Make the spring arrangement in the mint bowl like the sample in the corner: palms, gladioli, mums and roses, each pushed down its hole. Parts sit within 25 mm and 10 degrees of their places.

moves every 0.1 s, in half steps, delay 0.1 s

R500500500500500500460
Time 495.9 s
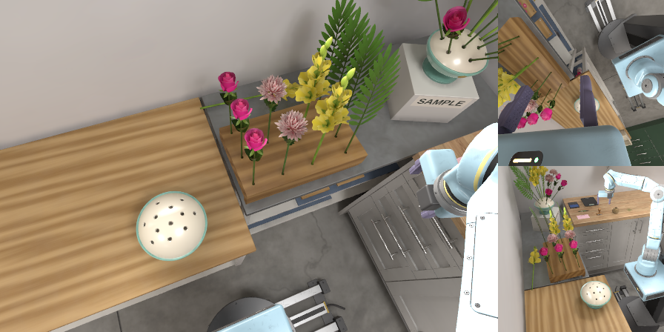C567 R587622285514599498504498400072e552583211

R488510503500500500460
R471524507500498500460
R448540510500496502460
R430554514500496502460
R420562517500496502465
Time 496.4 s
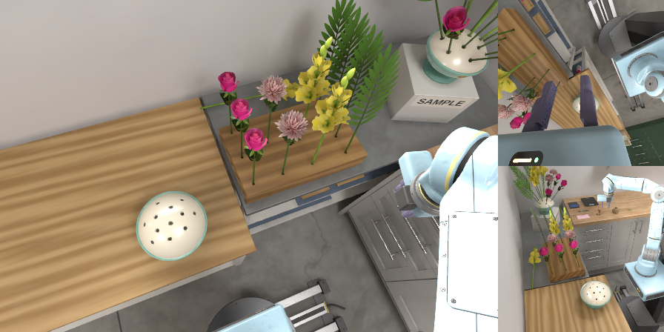C567 R580629287513599498506498400028e549582210

R415564518500494502500
R417564519500494504500
R419564519502496504500
R417566519502494504500e494500513
R420562517e526506517
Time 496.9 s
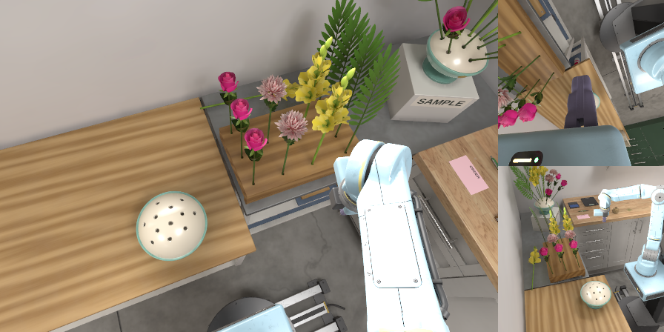C567 R557646292511599499511497401000e541581213

R422562517500494502500e561514527
R421564519500494504500e564516540
R421564519500494504500e539514549
R420564517502496502500e522514555
R420564517502494502500
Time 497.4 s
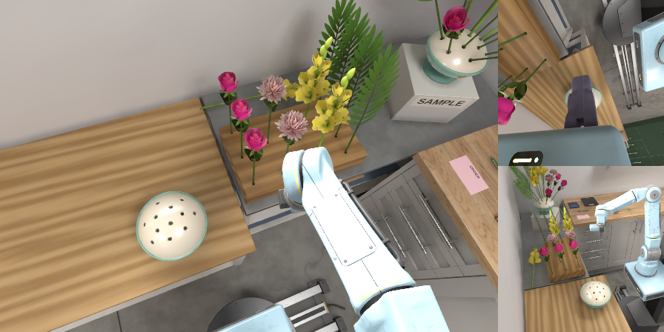C567 R533665297509600499516497401000e552585225

R422564517500494504500
R420566517500494504500
R418566517502494504500
R418568517502492504500
R420570517502492504500
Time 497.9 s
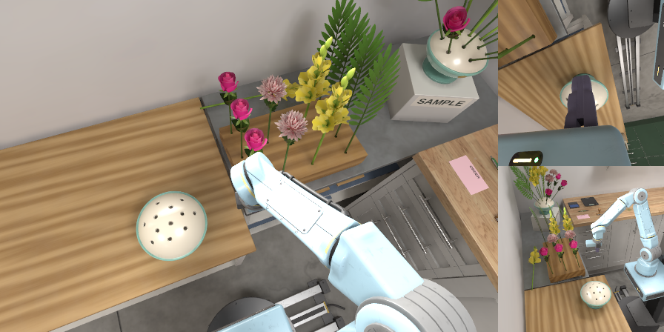C567 R512684301506600499522498403000e554592247

R420572517502492504500
R422572515502492504500
R426572516500492504500e472550583
R430574514499490506500e471554581
R438570513501490506500e468548569
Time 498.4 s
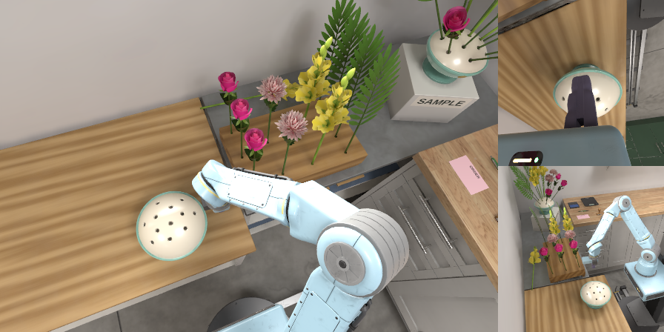C567 R493701305503600499529498404000e548601266

R459558507502492504500e474538549
R477540503502494502500e484526530
R492518503
R498504500
hold
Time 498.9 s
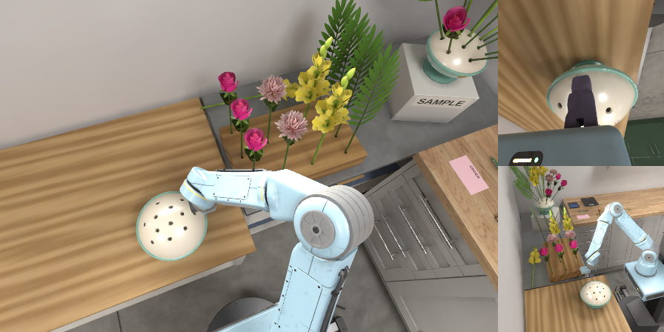C567 R485713306500600500534500406000e542611278

hold
R500500500
hold
R496512500
R490524497
R492532497
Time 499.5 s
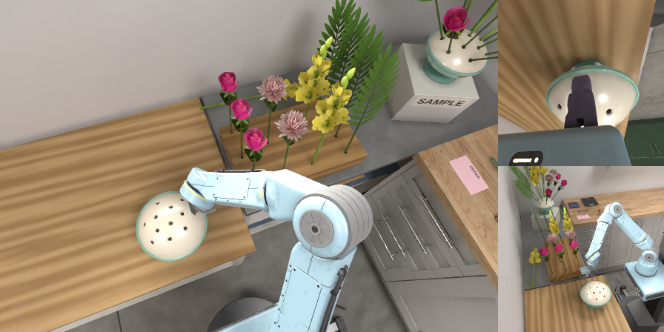C567 R485714306500600500534500406000e542611278

R496534498
R500532500
R500526500
R500514500
R500512500
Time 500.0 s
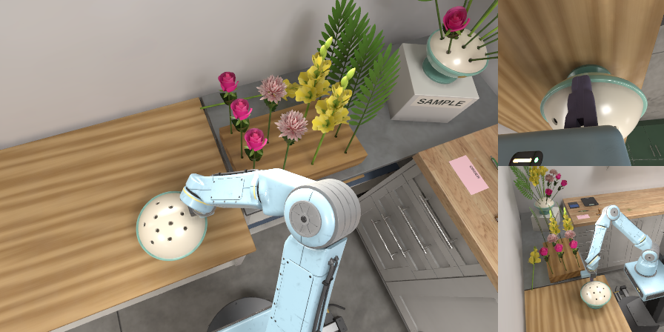C567 R484721306500600500534500406000e539615282

hold
hold
R504514486500516500500
R507516473500532500500
R509516461498538500500
R505516456498536500500
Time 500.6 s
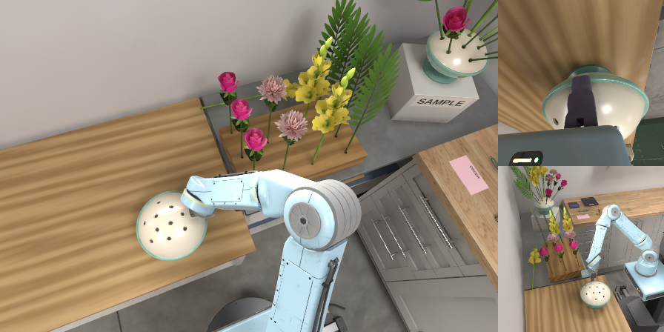C567 R484721304500600501523501403000e538613281

R501516458498536500500e487492492
R499516458498536500500e485492494
R497516457498536500500e479492494
R493516457500536500500e475490493
R489516458498536500500e470492495
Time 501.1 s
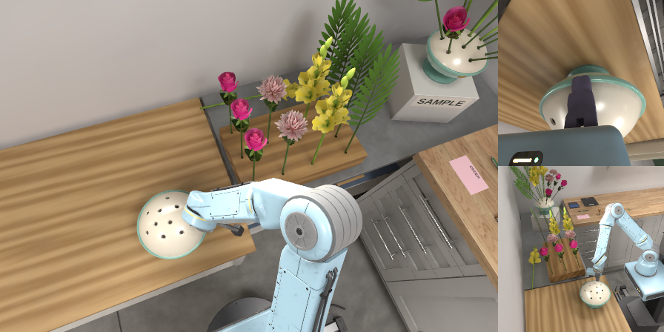C567 R485721294500600501486501401000e534607275

R486516460498536500500e468492494
R484516462498536500500
R482516462498536500500
R478516463500536500500
R476516465500534500500
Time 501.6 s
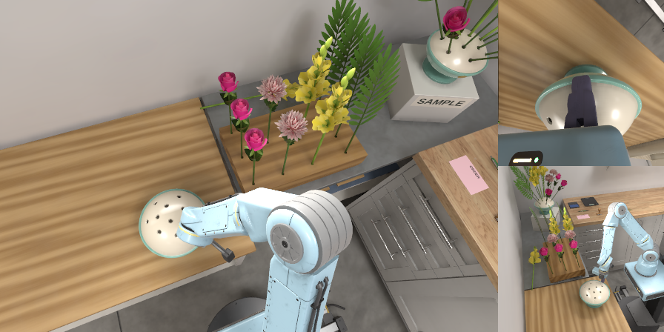C567 R483721286500600500456500410000e529604272

R472516467498534502500
R473516471498532502500
R480516480498520500500
hold
hold
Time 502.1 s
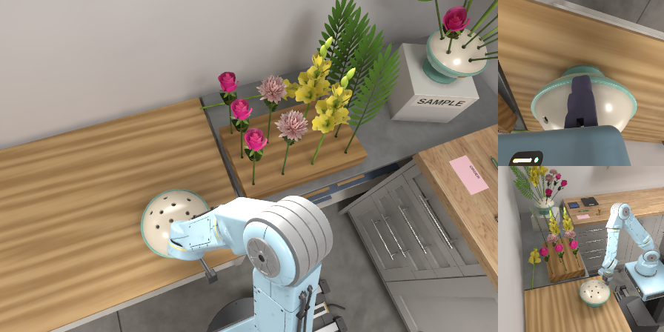C567 R478721278500600500432500427000e521601269

hold
R487516492500516500500
R478516483500534500500
R468516482498542500500e461506504
R465516486498542500500e463510506
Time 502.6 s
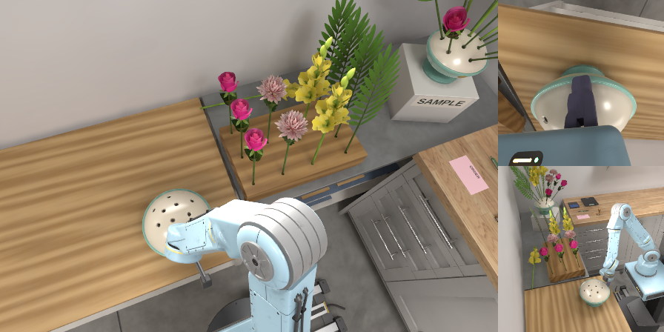C567 R476721276500600501421500439000e517601267

R463516490500542500500e459510503
R461516491500542500500e458508501
R460516493500542502500
R460516497500542502500
R458516499500540500500
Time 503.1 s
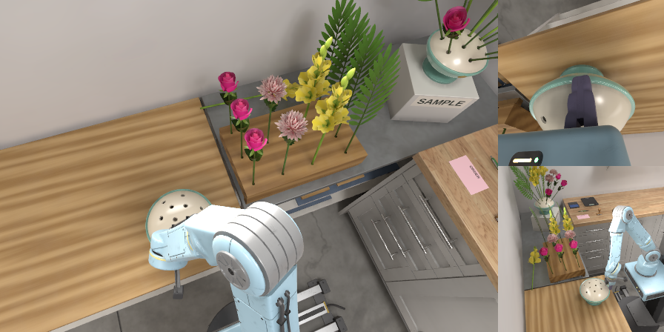C567 R468721273500600501403500474000e508601265

R460516501498540500500
R459516503500540502500
R461516508500540502500
R461516510500540502500
R462516512500538502500
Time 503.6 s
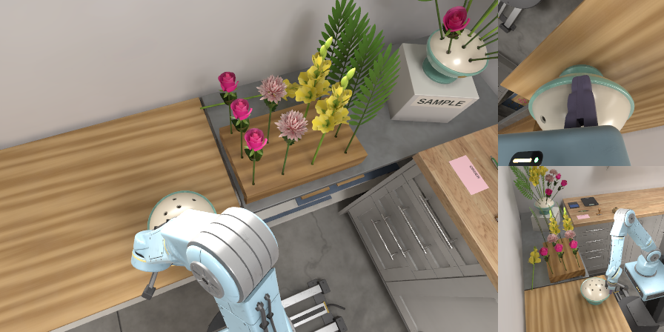C567 R458721273500600500401500513000e501602264

R475516509500524500500
hold
R493516505500500502500
R495516506
hold
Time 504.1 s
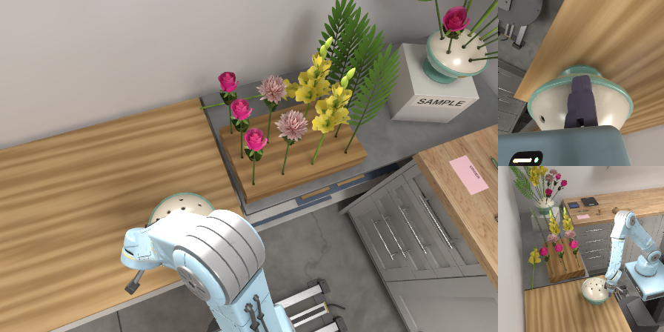C567 R455721273500600500404500528000e499602263

R493516507500502500500
R485516508500522500500e485512508
R474516513500542500500e477514505
R472516519500552500500e471514505
R471516525500554500500e471514505
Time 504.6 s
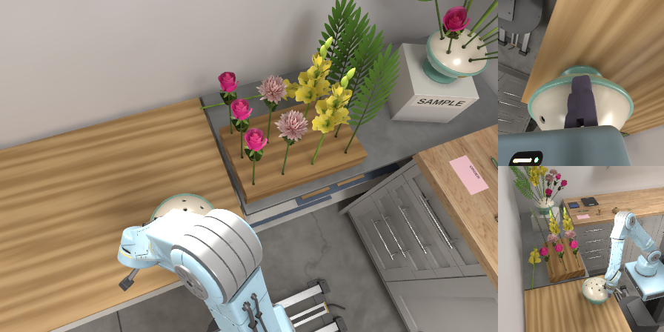C567 R452721274500600500412500547000e496603263

R472516529500556502500e473516507
R476512529500552502500e477514505
R486496520500532500500e492502499
R495474509e509488489
R500450502e525474479
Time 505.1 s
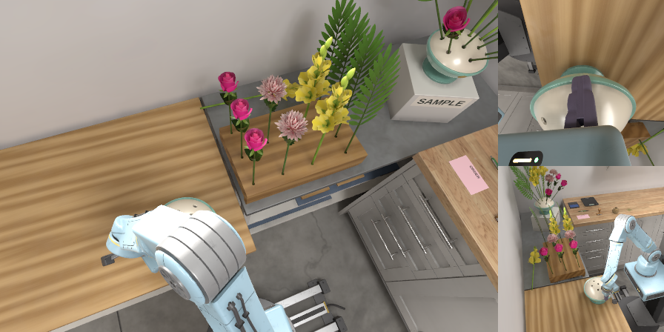C567 R446720280500600499436501577000e493604262

R500442500e529472477
R500462502
hold
hold
hold
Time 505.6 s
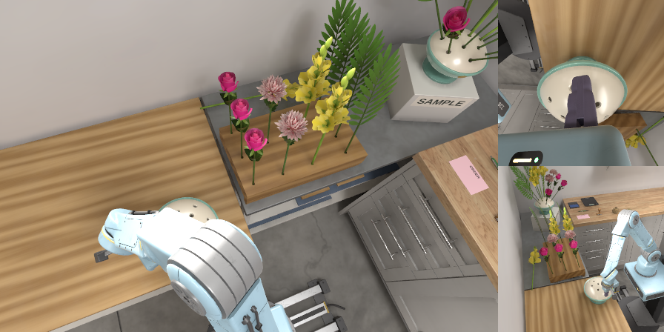C567 R446711280500600500436500577000e497600259

hold
R513498491500486500500
R528496481500468500500
R543494475500450500500
R551496474500440500500
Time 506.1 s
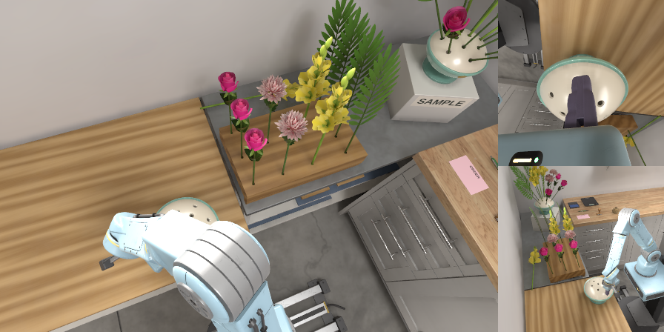C567 R452710277500600500421500562000e502597258

R557496476500434500500
R559496481500432500500
R558498485500432500500e550488500
R558500489500434500500e550492502
R557502494500432500500e548494502
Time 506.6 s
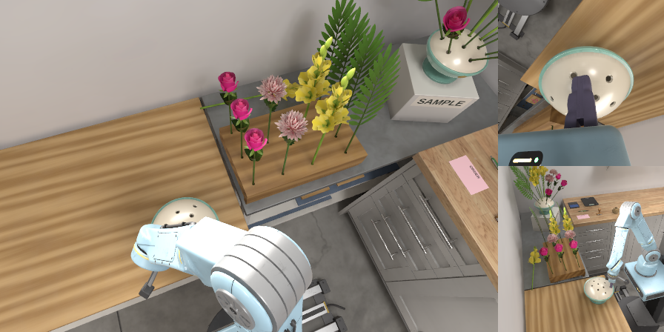C567 R466709272500600500400500510000e512594256

R557502498500432498500e546496501
R558504503500432498500
R558506507500432500500
R557508511500434500500
R555508514500436500500
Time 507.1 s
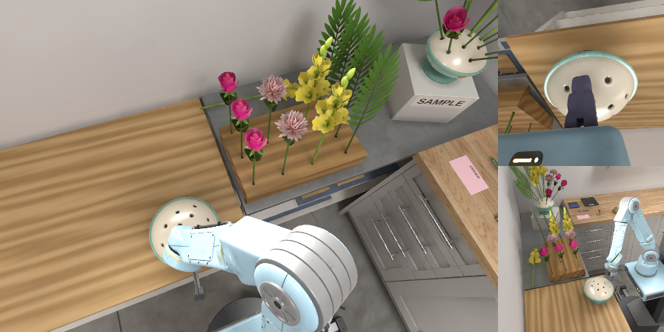C567 R483710273500600500418500443000e528593257

R543506515500448500500
R531504514500464500500
R517504508500480500500
hold
R500500500
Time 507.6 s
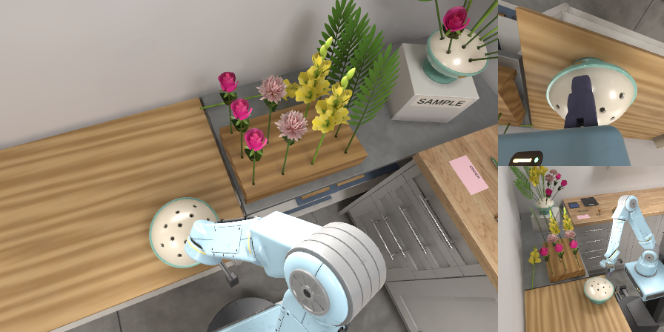C567 R490712276500600500438499422000e534594258

hold
R500502500
R502518502
R501534506e488520533
R497536512e486524537
R490528513e484520530
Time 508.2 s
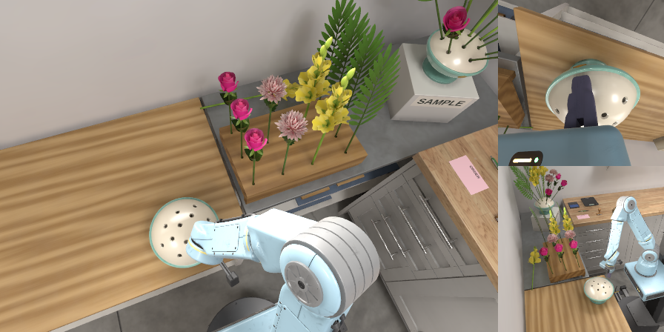C567 R490716277500600500438499422000e532597263

R486514515e488514521
R484504514e490510515
R480502518e493508511
R476504519e490510513
R478504520e490512513
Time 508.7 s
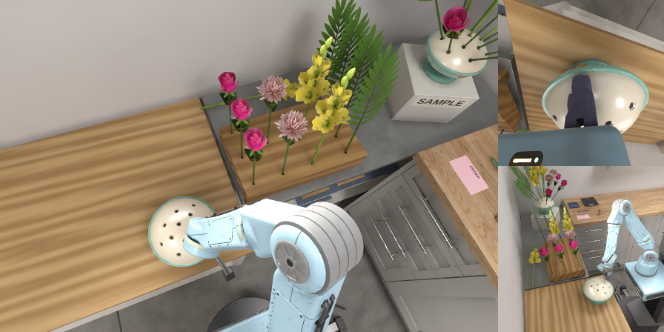C567 R487719280500600499437500422000e530600267

R478504520502500500500e490510515
R476504519
R476504519
R478504520
R478504520
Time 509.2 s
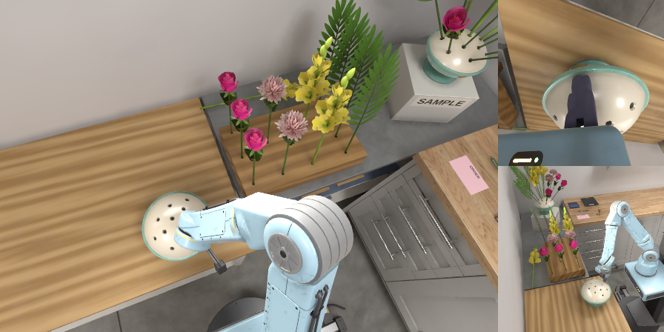C567 R482719284501600500437500422000e528602270

R478502520
R478500518
R491488507
R502474498
R507460493
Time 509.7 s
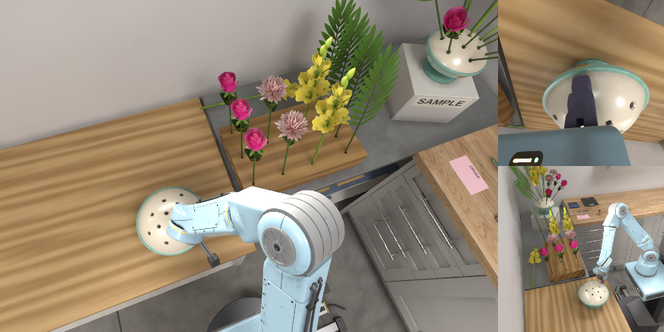C567 R478717287500600500437500422000e528602270

R504458496
R502474500
hold
hold
hold
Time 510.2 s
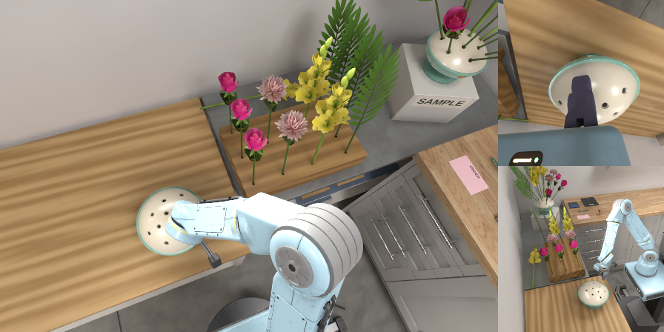C567 R479710286500600500437500422000e531599266

hold
R500498500
Re507508493
Re510512487
Re510516483
Re510516479
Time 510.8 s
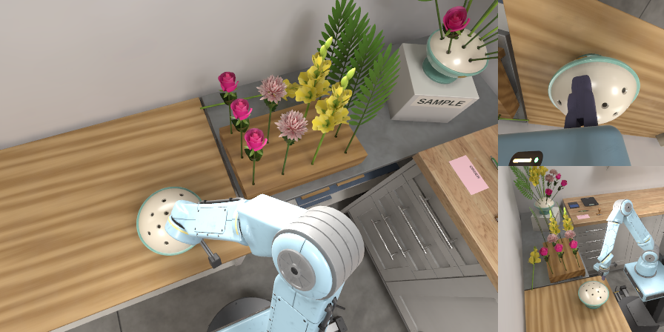C567 R479710286500600500437500422000e532601263

Re511520477
Re511522473
Re511524473
Re509526471
Re509526471
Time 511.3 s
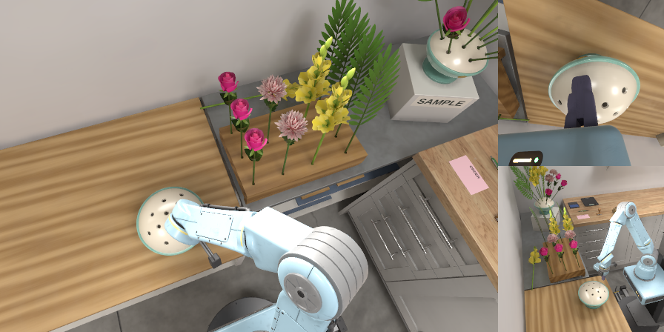C567 R479710286500600500437500422000e535607256

Re507526475
R500500502e505522478
Re504520480
Re502516484
R500502500
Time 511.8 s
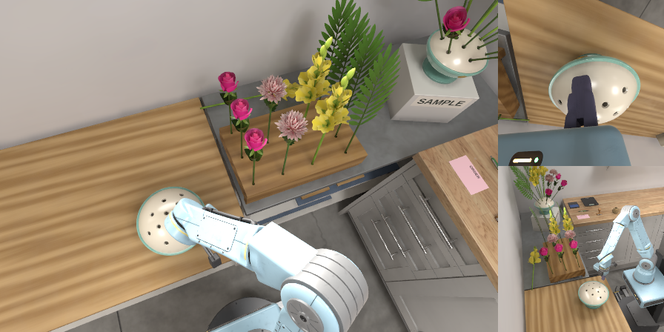C567 R479710286500600500438500422000e536613250

Re500508496
hold
hold
hold
hold
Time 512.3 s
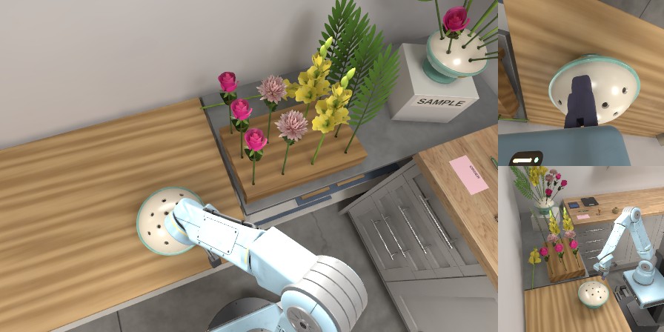C567 R479710286500600500437500422000e536614250

R506500517506496501500
R512498540512492501500
R514498568518490502500
R516502592522488503513
R512504604522488503500
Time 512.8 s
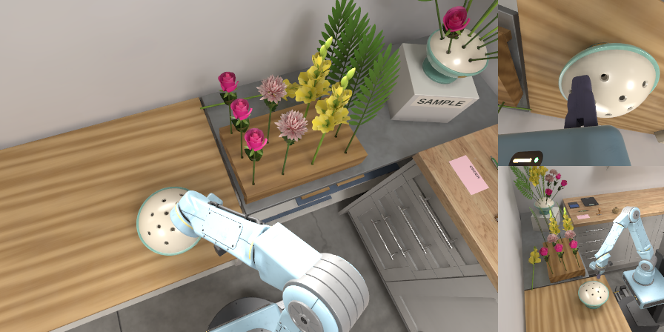C567 R482710297498599510442507419000e537614250

R507506610520488502522e508528549
R500510609520490500500e502534557
R494514608520490498509e491536557
R486516605521490496500e479538558
R480520604521490492500e471542559
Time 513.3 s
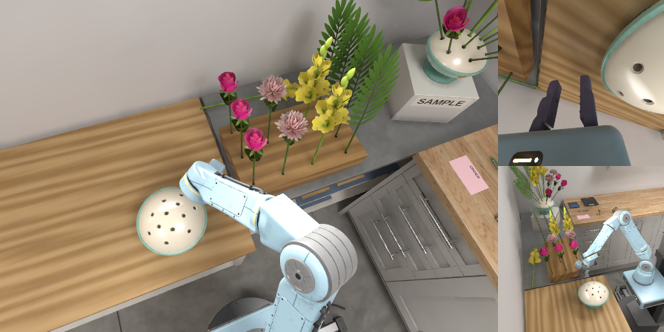C567 R482713328496596529452524416031e537624267

R472524603519490490496
R466526599517488488500
R465528597518488484500
R463532594518488482500
R459534596518488480500
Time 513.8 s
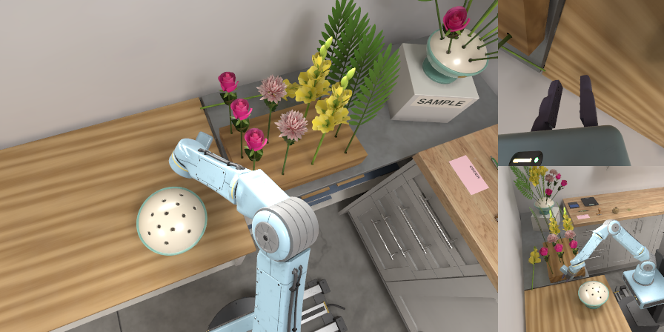C567 R473720355504590544465543417027e524637282

R461534594517486478500
R467532595517484476500e436574547
R475530598517484474500e439580543
R485530599515484472500e441584538
R493526598515482472500e446586534
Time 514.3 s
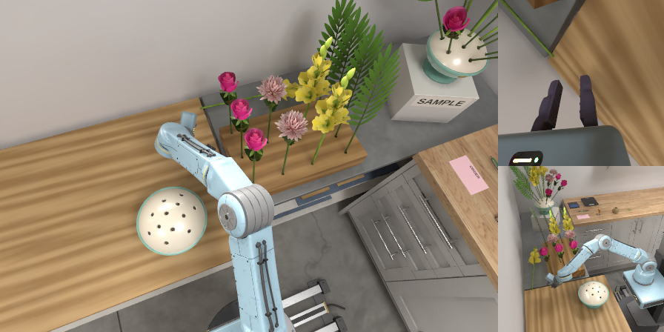C567 R466728381516580558488559420027e507658294

R509520600515480472500e458586531
R521516601515480472500e469590529
R533512596515480474500e483588526
R540510587515482478500
R540508569512486481500
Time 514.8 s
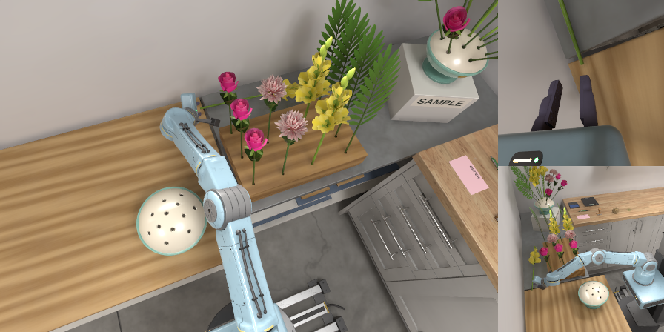C567 R471732405522569569515568428027e500677300

R531508546510490485500
R516504522505494493500
hold
R502500502
hold
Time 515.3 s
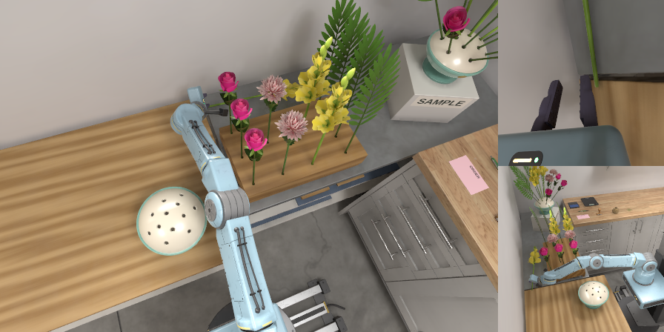C567 R477733413523563574525570433027e500688303

R502502500
R516512504
R534520506502500500500
R543526507502502500500
R545526509
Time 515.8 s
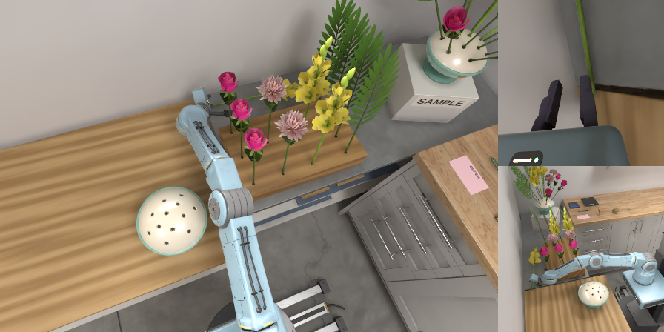C567 R483737414524562575525571434027e504687304

R539530513500502500500
R533528514
R520522518
R512518519
R503510512
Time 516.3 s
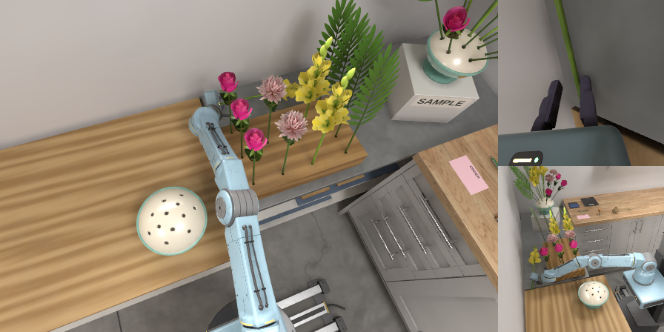C567 R490743419524562574524571433027e506696305

R502504504
hold
hold
R500502500
R500500498500500500473
hold
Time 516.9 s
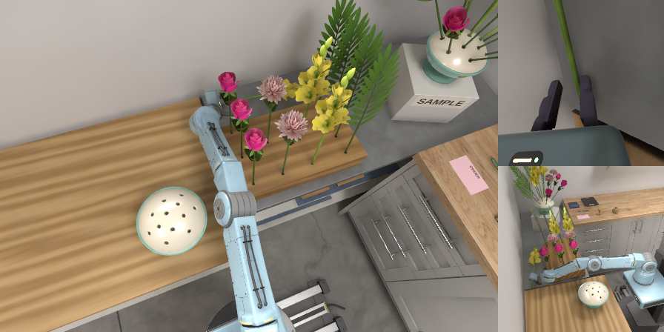C567 R490743419524562575524571433026e505698305

hold
hold
hold
hold
hold
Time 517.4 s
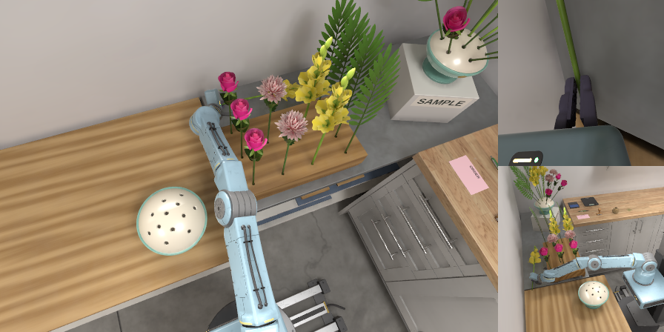C567 R490743419524562575524571434006e506697305

hold
R489498493
R475490487
R467484486
R467480486
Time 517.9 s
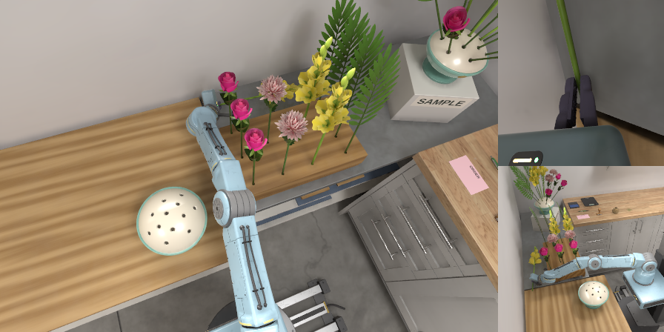C567 R486741417524562575524571433006e504694305

R467482486
R467482486
R471482487
R471484487
R481490492
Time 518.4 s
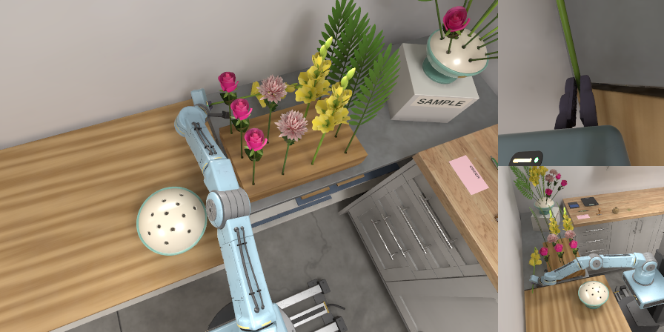C567 R478737413524562575524571433006e500688303

hold
hold
hold
R482498484498494498500
R462494465496486496500e509450493
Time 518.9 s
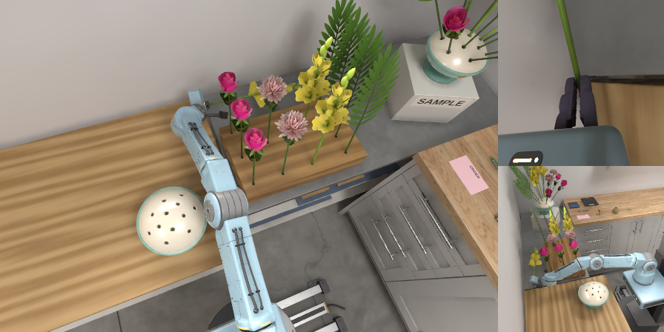C567 R475736412523562575525570433006e499686302

R446488443495480493500
R438486430493476491500
R431482422493474489500
R431480420495476489500
R433478418497476490500
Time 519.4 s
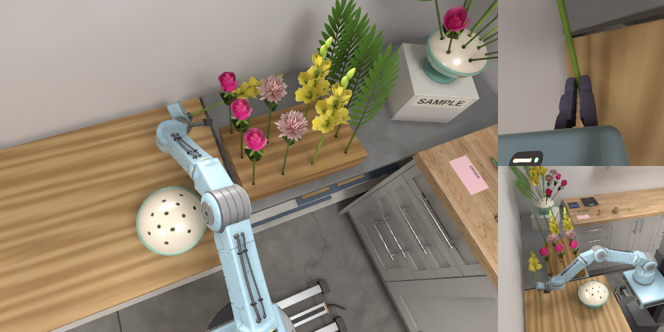C567 R458732393512564576545564438006e498666296

R437476416497478490500e488440466
R439474414499478490500
R441472415499480488500
R444470413501482488500
R448472411501482488500
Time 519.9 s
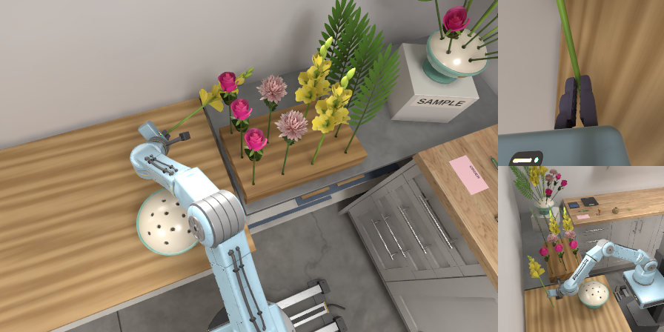C567 R442724370503564577563559449006e493650285

R452470410504484486500
R454468410504486486500e479456453
R458466409506488487500
R464466407506488487500
R467466404505490489500
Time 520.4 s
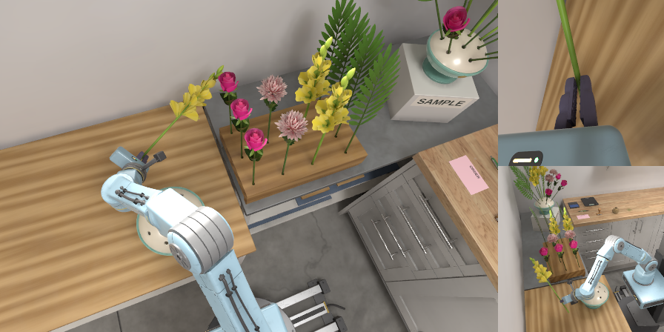C567 R430716345500560580576552461006e487637271

R473468404505494489500
R477468403507496489500
R481468399509498489500
R490470398509502489500e484470444
R496474397507506491500
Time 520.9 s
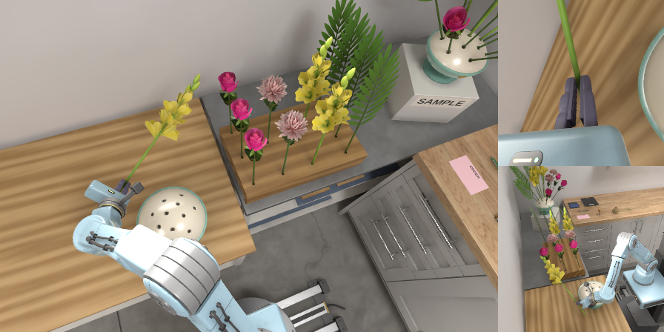C567 R425707318503554584582547467006e483627255

R504478398507508495500
R512484397508510497500
R522494398508516501500
R530504401507518505500
R537518406505520511500
